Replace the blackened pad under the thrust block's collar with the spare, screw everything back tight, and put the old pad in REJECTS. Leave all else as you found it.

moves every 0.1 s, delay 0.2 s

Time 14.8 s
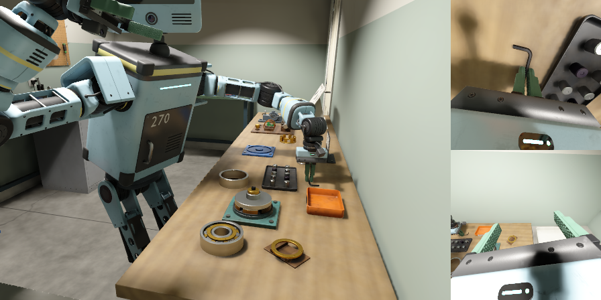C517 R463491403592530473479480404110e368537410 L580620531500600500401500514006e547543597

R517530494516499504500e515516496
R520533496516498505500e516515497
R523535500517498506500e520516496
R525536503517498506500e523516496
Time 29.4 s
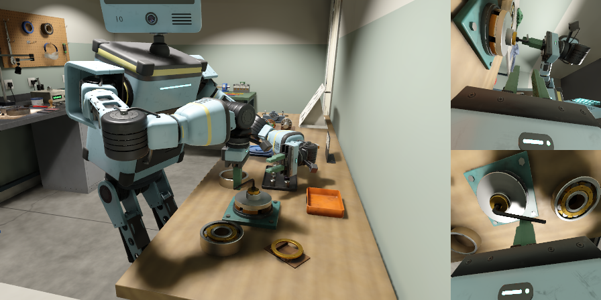C517 R508597455499600499472499404000e443543415 L533590492423500436499400500026e532580590

R536500496
R527500502
R516500504
hold
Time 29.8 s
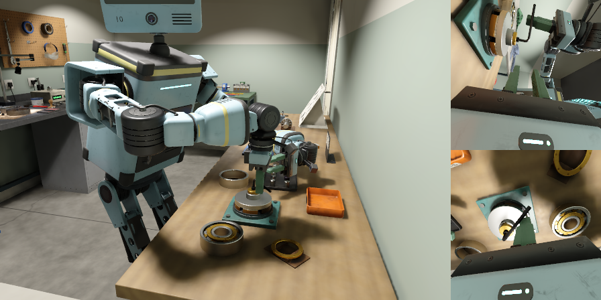C517 R525596450499600499472499404000e454542422 L533590492423500436500400500026e532580590

hold
R500500500
hold
hold
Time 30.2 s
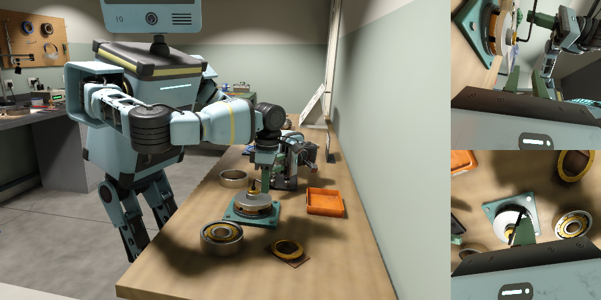C517 R526596450499600499472499404000e455542423 L533590492423500436500400500026e532580590

hold
hold
R507500507
R515500517
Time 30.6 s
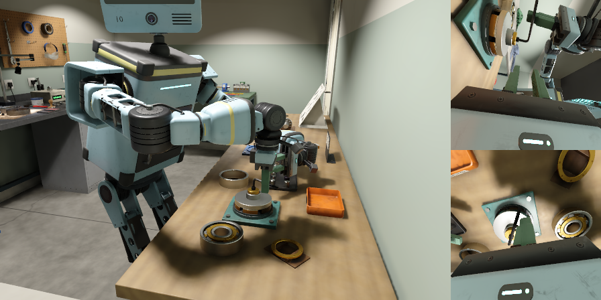C517 R526596450499600499472499404000e455542423 L533590492423500436500400500026e532580590

R516500530
R511500539
R497500544
R481500543e503500504
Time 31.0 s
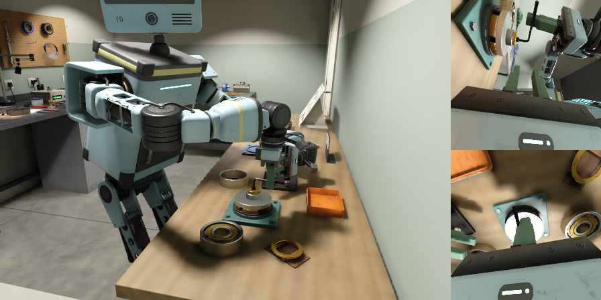C517 R532596462499600499472499404000e463542431 L533590492423500436500400500026e532580590

R464500531
R454499514
R455501489
R464500468
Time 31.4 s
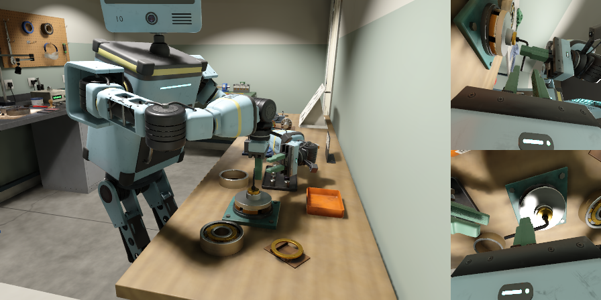C517 R519596475500600499472499404000e459543428 L533590492423500436500400500026e532579590

R486500455
R510500454
R533500468
R545499487
